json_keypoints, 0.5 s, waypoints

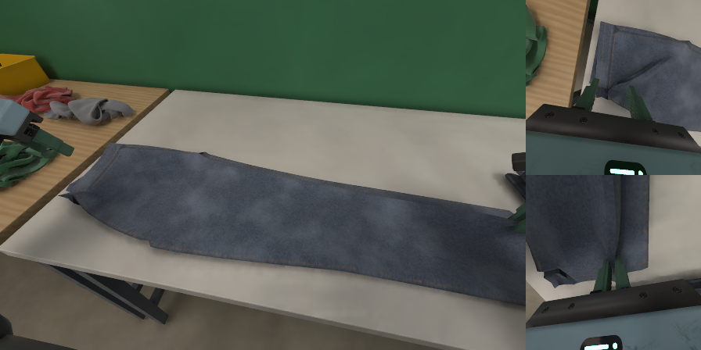R 535 -444 860, -1 -1 -100, 100 -1 -1, 8. L 481 484 962, 41 0 -91, -1 -100 -1, 50. Base. Head 10 45. Camera 221 14 1224, 70 12 -71, 17 -98 0
{"right": {"points": [536.0, -443.0, 979.6, 520.6, -443.9, 859.7, 548.8, -444.1, 859.4]}, "left": {"points": [431.6, 484.0, 1071.5, 481.1, 449.5, 962.0, 481.6, 519.4, 962.6]}, "base": [0.0, 0.0, 0.000], "head": [0.174, 0.787]}

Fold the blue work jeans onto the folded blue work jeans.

{"right": {"points": [539.9, -442.9, 999.6, 525.3, -443.7, 879.7, 552.2, -444.0, 879.5]}, "base": [0.1, 0.0, 0.000], "head": [0.173, 0.788]}
